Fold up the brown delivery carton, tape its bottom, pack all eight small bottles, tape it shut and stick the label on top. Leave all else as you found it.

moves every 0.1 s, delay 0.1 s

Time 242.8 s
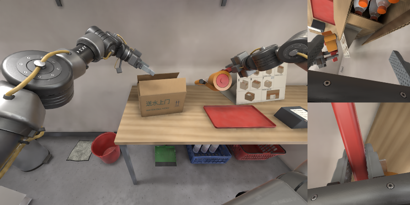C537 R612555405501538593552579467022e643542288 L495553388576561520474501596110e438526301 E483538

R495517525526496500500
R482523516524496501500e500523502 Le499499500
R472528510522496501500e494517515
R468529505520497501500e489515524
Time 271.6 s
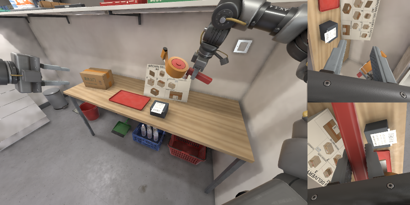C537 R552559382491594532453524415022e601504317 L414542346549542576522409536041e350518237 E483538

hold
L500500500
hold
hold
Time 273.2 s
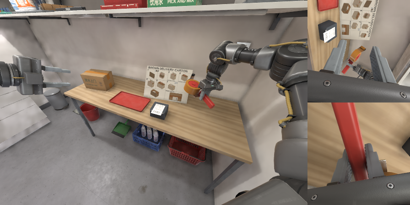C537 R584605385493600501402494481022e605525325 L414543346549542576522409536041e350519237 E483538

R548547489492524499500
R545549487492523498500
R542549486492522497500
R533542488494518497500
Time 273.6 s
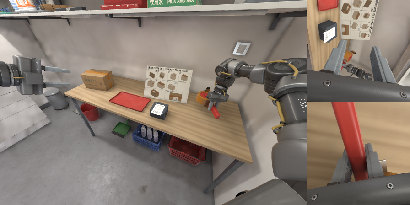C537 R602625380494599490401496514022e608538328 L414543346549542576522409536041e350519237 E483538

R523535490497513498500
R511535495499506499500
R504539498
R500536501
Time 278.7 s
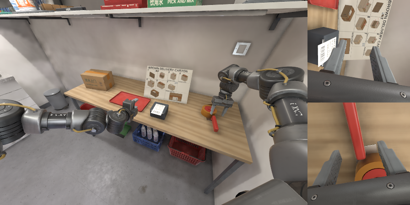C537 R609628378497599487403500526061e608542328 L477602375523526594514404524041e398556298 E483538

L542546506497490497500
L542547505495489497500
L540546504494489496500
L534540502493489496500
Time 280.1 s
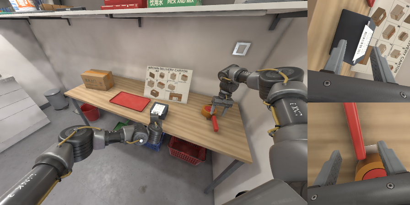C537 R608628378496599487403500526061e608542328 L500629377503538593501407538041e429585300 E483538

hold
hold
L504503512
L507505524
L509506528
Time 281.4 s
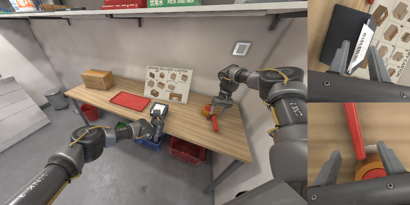C537 R608628378496599487403500526061e608542328 L504631388503538593501407538010e439585300 E483538

hold
hold
L499505497
L496503491
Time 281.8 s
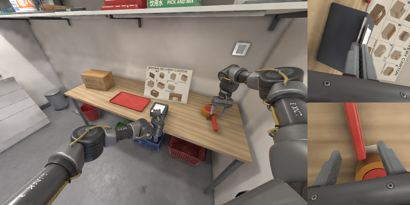C537 R608628378496599487403500526061e608542328 L504630389503535594502406535003e439584301 E483538

L493500484
L491493477
L489485475
L490474476
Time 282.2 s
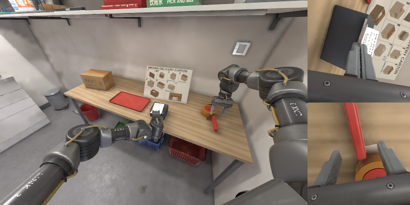C537 R608628378496599487403500526061e608542328 L502628382503536593501407536000e431584301 E483538

L490468476
L490464476
L490465477500500500500
L493476485
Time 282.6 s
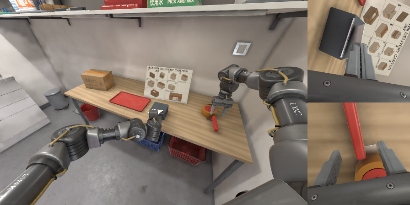C537 R608628378496599487403500526061e608542328 L498614372503538593501407538000e422585299 E483538

L496490494
L499498499
hold
hold
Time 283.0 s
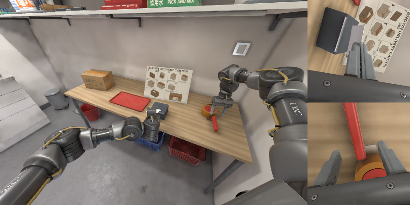C537 R608628378496599487403500526061e608542328 L497611370503537593501407537000e420585299 E483538

R487495504502495503496 L495495499498506501500e488501498
R473490509504489507492 L490490499496513503500e475505494
R456484513507481510500 L483482498495522505500
R443479514510476512496 L478478497495529506500
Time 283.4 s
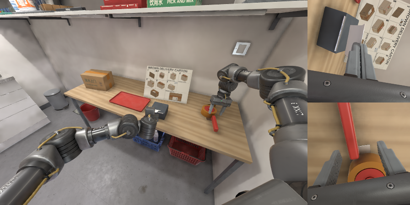C537 R602626381492599490402493516053e608540328 L494608370512541590508409540000e412587297 E483538

R435476510512474512500 L474474496495534506500
R434476505513475512497e507487493 L475474494496535506500
R434476500513476511500 L476473493498535505500
R435476495513477510496 L475473493499535504500
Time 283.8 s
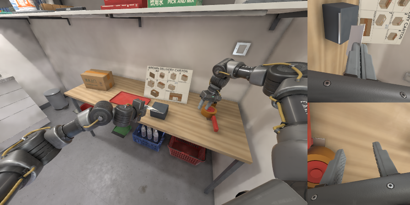C537 R573615385476597502406477475046e610535326 L484597368550549572536413534000e393579293 E483538

R435475491514478509500 L474472493501535502500
R436475487514479509496 L474471493502535501500
R437476483514480508500e503495497 L473471492503536499500
R439477481514481507500e499493499 L474471493504534498500
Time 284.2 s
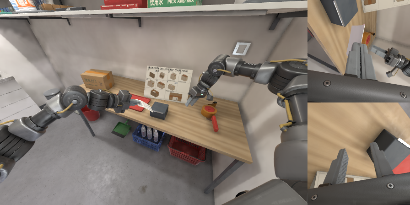C537 R551607381465593511418475448038e612534324 L475588365574549546549414514000e383568289 E483538

R439477478514482506500e496493501 L478476494504528497500
R440478476514483506500e493494503 L484482496504521497500
R441478474514484505500e490493505 L491490497502512498500
R442478471514485504497e485490507
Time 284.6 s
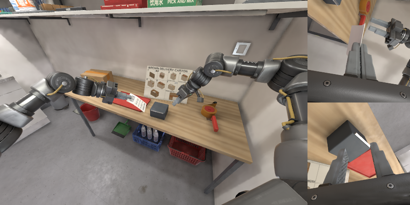C537 R524597371454586520438484423038e609531325 L466579363588544519546412491000e383558291 E483538

R442477469514485504500e480490509
R445479469514486504500e477488509
R455483473511489503500
R468487480508493502500
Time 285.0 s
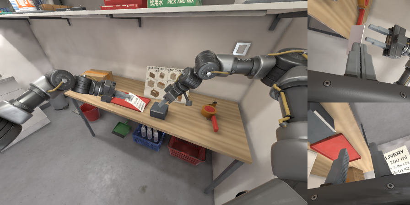C537 R504589360447581525452496412035e600526329 L466579363588544518546412491000e384558291 E483538

R483493489504496501500
R494497496
hold
hold
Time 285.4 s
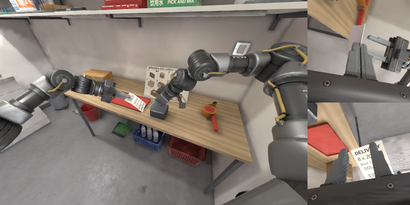C537 R498587357444579527457500410035e597525330 L466579363588544518546412491000e384558291 E483538

hold
B502500502
B506500508
B512500516
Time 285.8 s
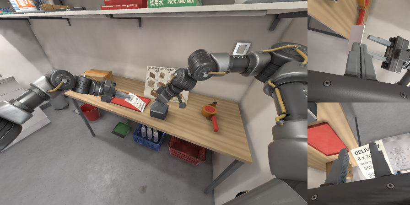C537 R498587357444579527457500410035e596525332 L466579363588544518546412491000e382558291 E483538

B519500523
R497502502 L497501502 B525500529
B530500534
B536501542
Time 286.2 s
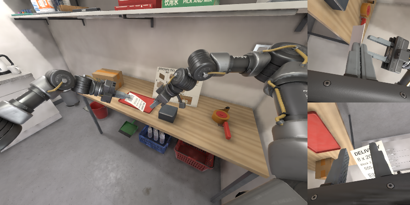C537 R498587357444579527457500410035e594525334 L466579363588544518546412491000e382558291 E483538

R499500500 L499500500 B540501549
B544501555
R497500500 B547501562
B551502571
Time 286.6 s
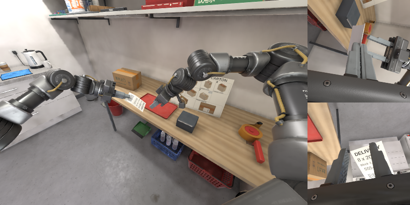C537 R497587357444579527457500410035e592525335 L466579363588544518546412491000e380558290 E483538

L498500500 B553502575
B554502577
B556503580
B556503582
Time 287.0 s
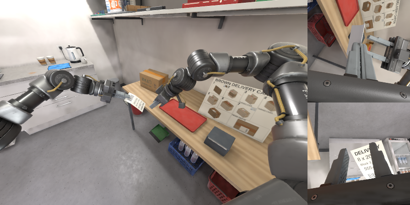C537 R497587356444579527457500410035e592525336 L466579363588544518546412491000e380558290 E483538

B555503581
L499500499 B554503580
R499499499 B552503578
B548503572
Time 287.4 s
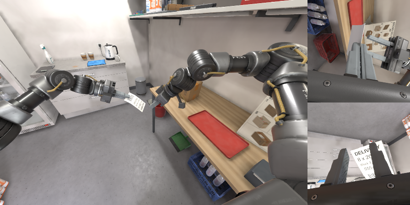C537 R497587356444579526457500410035e592525335 L466579363588544518546412491000e380558290 E483538

B545503567
B541502560
B536502552
R502499498 L502499499 B531502546
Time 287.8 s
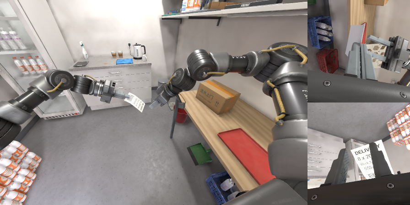C537 R497587356445579526457500410035e594525334 L466579363588544518546412491000e382558290 E483538

B525501537
B519501528
R502499499 B513501519
L503498498 B507501511
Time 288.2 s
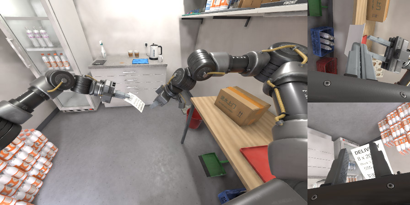C537 R497587356445579526457500410035e596525331 L466579363588544518546412491000e383558290 E483538

R503499499 L503499499 B503500501
B504500493
B510500485
B515500475
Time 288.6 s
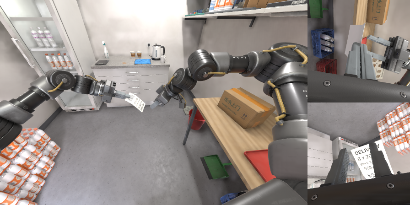C537 R498587357444579527457500410035e597525331 L466579363588544518546412491000e383558292 E483538

B520500465
R501501502 L501501502 B526499455
B531499447
B534498440
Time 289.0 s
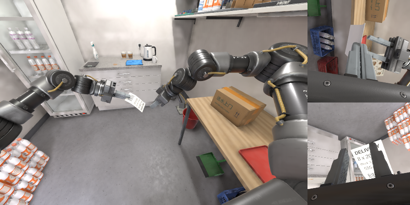C537 R498587357444579527457500410035e598525330 L467579363588544518546412491000e384558292 E483538

L502500501 B538498434
R501500500 B541497428
B544497424
B547496421
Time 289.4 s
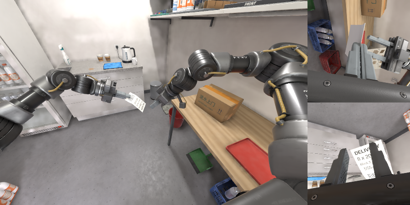C537 R498587357445579527457500410035e601525330 L467579363588544518546412491000e386558297 E483538

B549496418
B550496416
B551495415
B550495416
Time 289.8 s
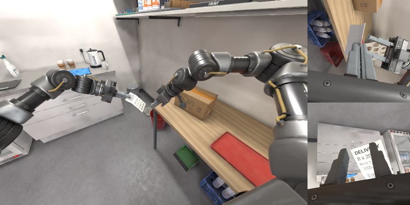C537 R498587357444579527457500410035e601525329 L467579363588544518546412491000e386558298 E483538

B550495417
B549496420
L501500500 B547496425
B546496426
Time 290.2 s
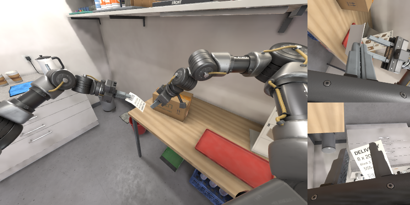C537 R498587356444579527457500410035e600525329 L467579363588544518546412491000e386558297 E483538

B543496430
B540497436
B536497444
L499499498 B532498450
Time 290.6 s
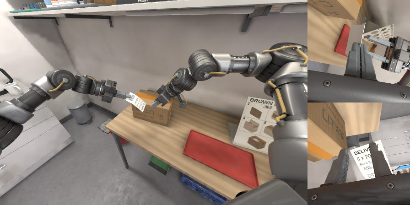C537 R498587356444579527457500410035e599525329 L467579363588544518546412491000e385558295 E483538

R499499498 B527498456
L498499498 B523498462
B518498471
B514499480
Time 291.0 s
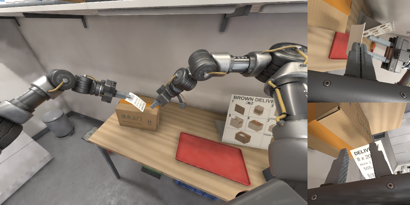C537 R498587356444579527457500410035e598525329 L467579363588544518546412491000e384558293 E483538

R498499499 B508499487
R497499498 L497499498
hold
hold
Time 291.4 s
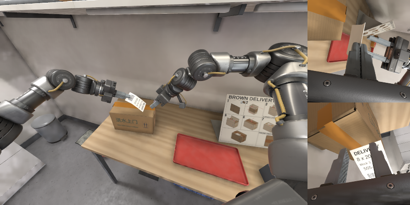C537 R498587356444579526457500410035e597525330 L466579363588544518546412491000e384558291 E483538

hold
L501500501
hold
hold
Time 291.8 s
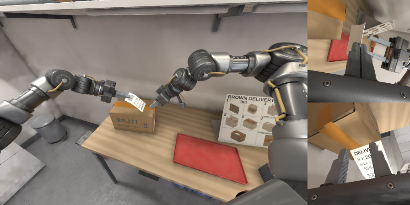C537 R498587356444579527457500410035e597525330 L466579363588544518546412491000e384558291 E483538

hold
R496504509500499500500 L488501508 B500500500
R491509519 L477503516500499500500
R486513523500498500500 L470504522500498500500
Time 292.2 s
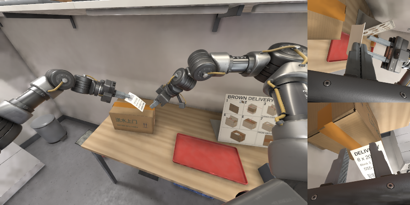C537 R497588359444579526457500410035e595526332 L463579365588544518546412491000e384556292 E483538

R483514519 L472508521
R481515514 L485516515500498500500
R481514509501499500500 L500524507
R488510505 L505520502
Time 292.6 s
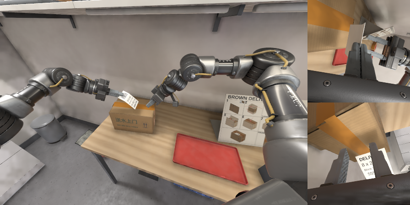C537 R490594366444579525459500409035e588530335 L455584372587544520546412492000e387556293 E483538

L502508501
hold
hold
hold
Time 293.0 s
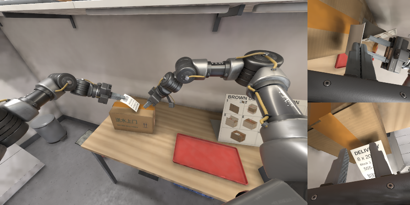C537 R488595367444579525460500409035e587531336 L456588373587544520546412492000e387557293 E483538

R499500500
hold
hold
L500500499
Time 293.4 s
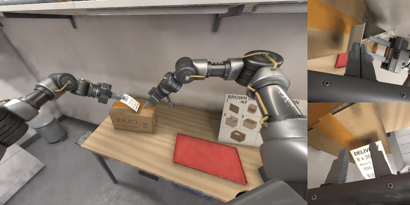C537 R488596367444579525460500409035e587531336 L456588372587544520546412492000e387557293 E483538

hold
hold
hold
R490503503499500500500 L499509499
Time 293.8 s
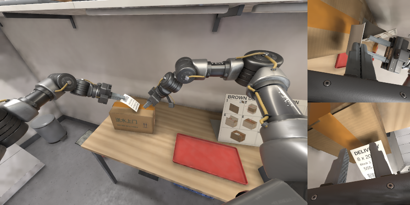C537 R488595367444579525460500409035e587531336 L456588372587544521546412492000e387557293 E483538

R480507505 L498518497
R472510506e472504508 L498522498
R471512505e472503507 L498519499
R475514504 L500515500
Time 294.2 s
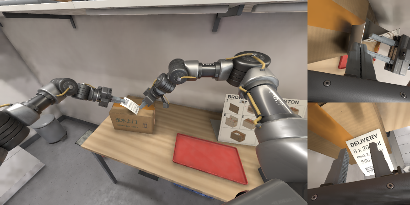C537 R477600369444579524460500408035e577532339 L456596372587544520546412493000e387561293 E483538

R481516503 L501510499
R488515502 L501507499
R495515500 L500506500
R498512500 L499506500
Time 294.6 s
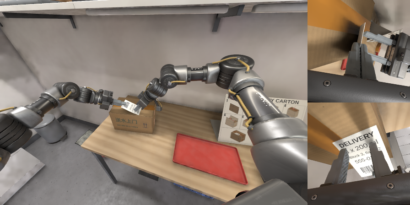C537 R473605370444579525460500409035e571536341 L456599372587544521546412492000e387563292 E483538

R499510500 L500505500
R500505500
L500501500500501500517
L500500500
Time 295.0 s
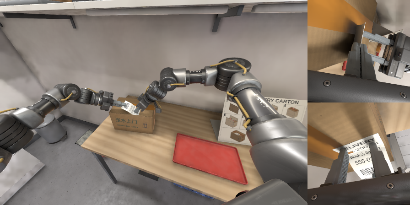C537 R472607370443579525459500409035e571538341 L456600372587544520546412492000e387564293 E483538

hold
hold
hold
hold
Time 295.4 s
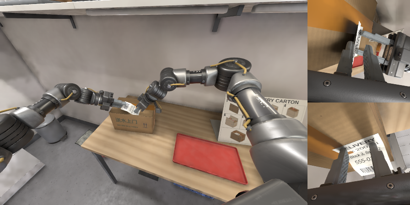C537 R472607370443579525460500409035e571538341 L456600372588544520546412492017e388564293 E483538

L495500499
L489498497
L479495495
L472491494
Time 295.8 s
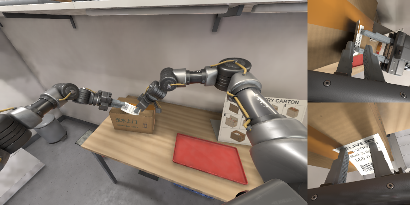C537 R472607370443579525460500409035e571538341 L450599370588544520546412492017e385563292 E483538

L466486495
R500502500 L462482497500500500513
R496495500 L459479497
R491488501 L459478494500500500540
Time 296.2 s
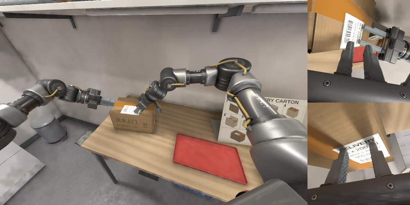C537 R472607370444579525460500409035e570538341 L437593369588544520546412492030e380556289 E483538

R484488502 L457475490500500500530
R482496503 L456472487500500500540
R486507501 L456471486500500500530
R493513501e493505501 L460474487
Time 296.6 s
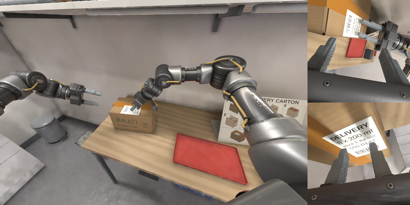C537 R466605371444579525460500409035e565537342 L420582365588544521546412492087e375546284 E483538

R499511501 L475483491
R500503501 L491493496
R497495501
R492488502
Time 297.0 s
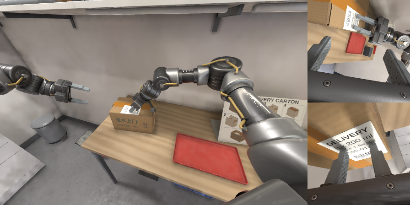C537 R465606371444579525460500409035e563537341 L413577362587544520546412492088e373541282 E483538

R485488503
R482496502
R486507501
R493514501
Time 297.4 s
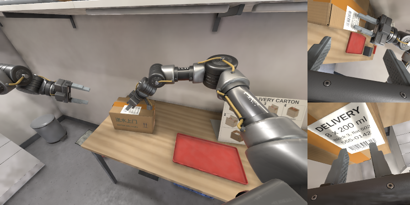C537 R459605372444579524460500408035e557537342 L413577363588544520546412492088e373541283 E483538

R498511501
R500503500
R497495500
R493488501
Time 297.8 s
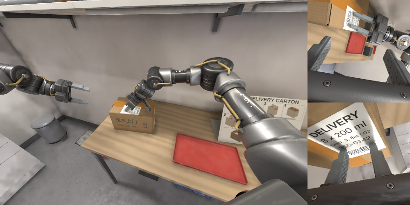C537 R458607372444579525459500409035e556538342 L413577363587544520546412492088e373541283 E483538

R486488502
R483496502
R486507501e485501499
R492513501
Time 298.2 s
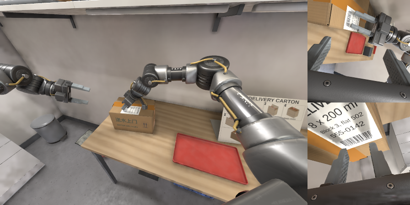C537 R452606373444579525460500409035e551537341 L413577363587544520546412492088e373541283 E483538

R498511501
R500503500
R502492500
R506482498500500500519
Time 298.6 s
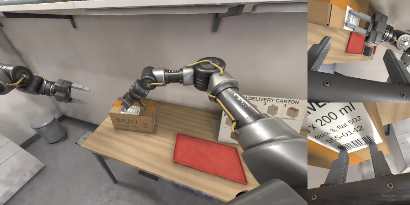C537 R452605373444579525459500409035e550537341 L413578362587544520546412492088e373541282 E483538

R519476490
R534476480500500500538
R544477475
R545477474500500500537e546480493
